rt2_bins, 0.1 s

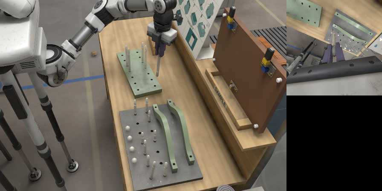R 704 -108 406, -3 3 -100, 62 -78 -4, 11. Camera 448 -966 1079, 15 68 -72, 98 -21 0

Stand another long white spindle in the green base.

0 130 147 128 128 128 128 255
